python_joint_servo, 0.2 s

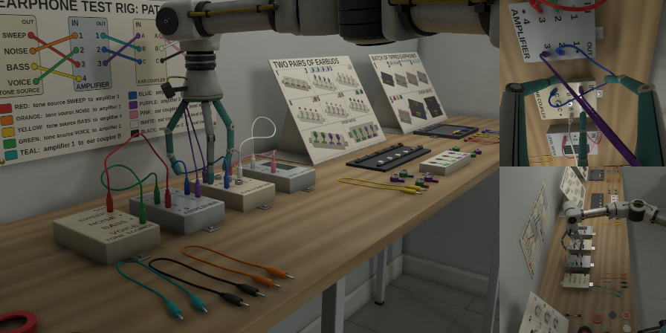R joints 102 34 -100 46 97 -87 47, 765 -418 59, 0 -1 -100, 82 -57 1, 99, tips 0 -56 200, 48 28 200, -49 29 200. Torso joints 257. Base. Camera 67 282 318, 62 -75 -25, -77 -64 0
arm.servo_j([1.775, 0.586, -1.753, 0.805, 1.698, -1.523, 0.817])
arm.gripper.move(0.099)
arm.move_thumb(0.000, -0.056, 0.200)
arm.move_index(0.048, 0.028, 0.200)
arm.move_middle(-0.049, 0.029, 0.200)
torso.move(0.257)
base.move(0.000, 0.000, 0.000)

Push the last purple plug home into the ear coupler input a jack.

arm.servo_j([1.772, 0.577, -1.747, 0.777, 1.704, -1.528, 0.799])
arm.gripper.move(0.105)
arm.move_thumb(0.000, -0.058, 0.200)
arm.move_index(0.051, 0.030, 0.199)
arm.move_middle(-0.054, 0.034, 0.199)
